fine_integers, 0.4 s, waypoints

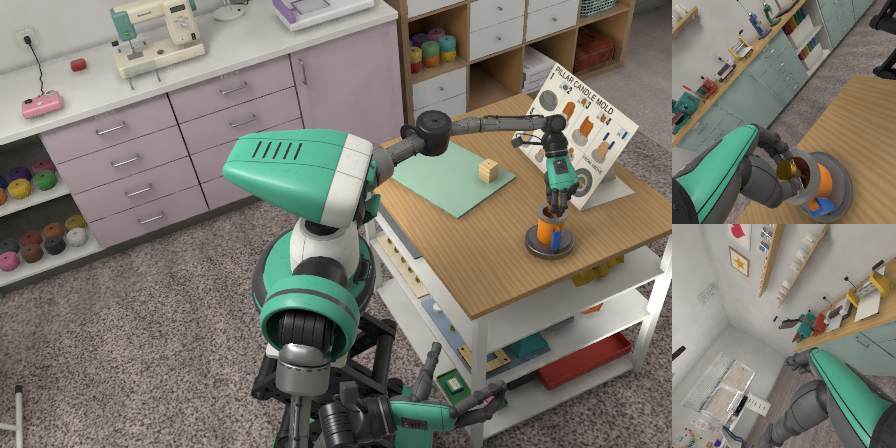R 352 -363 512, 53 85 9, 85 -52 -4, 96, tips 15 -12 123, 21 106 124, 4 106 125, -13 107 122, -28 104 102. L 562 433 158, 0 1 -100, -26 97 1, 26, tips 18 -24 125, 24 -65 125, 5 -66 125, -10 -43 56, -22 -42 51. Base. Camera 368 -942 1369, -23 71 -67, 97 18 -14
35172,-36294,51239,-15331,-8100,-16312,9600,1497,-1205,12306,2110,10565,12424,396,10633,12532,-1254,10669,12162,-2812,10437,10222,56173,43333,15815,-4077,31095,123,2572,1776,-2429,12451,2438,-6451,12504,483,-6552,12456,-1013,-4316,5604,-2183,-4168,5068,0,0,0

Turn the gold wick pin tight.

35139,-36251,51263,-15332,-8102,-16315,9600,1492,-1200,12307,2112,10562,12425,393,10631,12533,-1256,10666,12164,-2813,10435,10223,56244,43316,15780,-12722,28695,171,3480,1540,-2143,12439,2435,-7105,12507,598,-7098,12557,-1013,-4216,6054,-2135,-3959,5576,1,-17,-2
